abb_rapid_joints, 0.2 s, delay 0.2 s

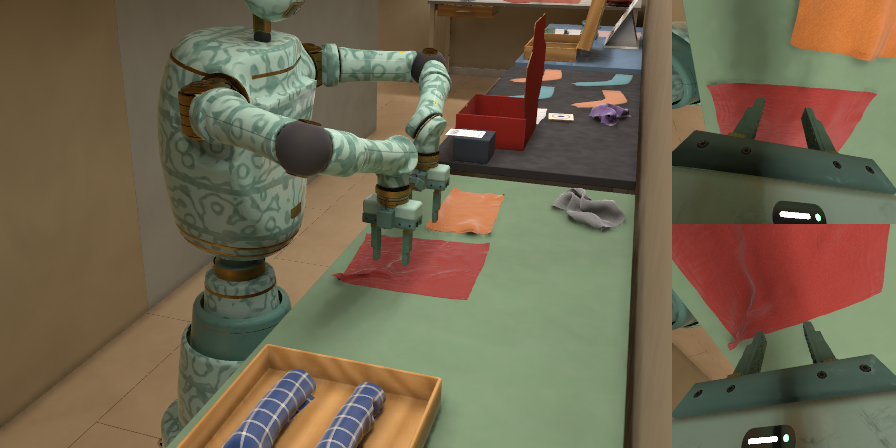R joints 101 37 -109 115 -123 88 -30, 424 -141 868, 0 0 -100, 99 -11 0, 52. L joints 99 30 -107 112 110 -88 17, 426 104 868, -1 0 -100, 100 -3 -1, 53. Torso joints 287. Base. Camera 805 -1503 1512, -32 87 -38, 94 34 0
T_ROB_R: MoveAbsJ [100.7,36.6,-108.7,115.4,-122.6,87.5,-29.9], vmax, fine, tool0;
T_ROB_R: g_MoveTo 52.5;
T_ROB_L: MoveAbsJ [99.4,30.2,-106.9,111.9,109.9,-88.5,16.8], vmax, fine, tool0;
T_ROB_L: g_MoveTo 52.9;
Set_torso [287.2];
Set_base [0.0,0.0,0.0];

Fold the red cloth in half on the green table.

T_ROB_R: MoveAbsJ [100.9,35.4,-109.4,110.9,-120.7,86.1,-38.7], vmax, fine, tool0;
T_ROB_L: MoveAbsJ [98.4,29.3,-106.1,107.2,110.1,-88.3,13.1], vmax, fine, tool0;
T_ROB_L: g_MoveTo 52.8;
Set_base [0.1,0.0,0.0];
